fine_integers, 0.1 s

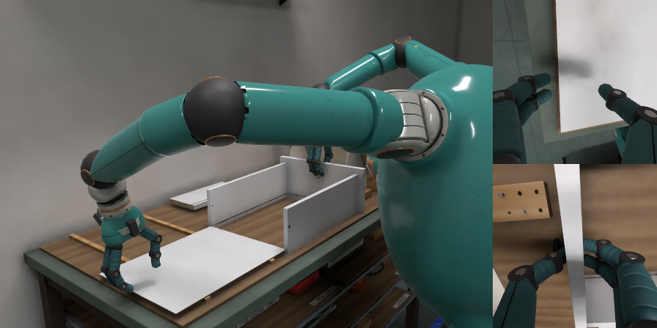R 457 -205 122, -1 -2 -100, 2 100 -2, 9, tips 0 -12 145, 12 14 145, -12 14 146. L 449 497 61, -1 -25 -97, 0 -97 25, 60, tips 0 39 145, 12 -38 147, -12 -38 146. Base. Camera -258 976 480, 64 -73 -24, -76 -65 -3
45697,-20481,12216,-366,-31302,344,934,0,-1221,14478,1152,1404,14502,-1151,1443,14564,44928,49671,6053,28874,-89,-150,6012,0,3930,14523,1152,-3798,14682,-1151,-3786,14648,0,0,0

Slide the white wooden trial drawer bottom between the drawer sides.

45560,-20442,12216,-392,-31294,317,0,0,1748,12783,1152,-1002,13291,-1151,-1056,13361,44978,49584,5653,28873,-89,-151,6023,0,3934,14516,1152,-3757,14650,-1151,-3757,14639,11,-3,1
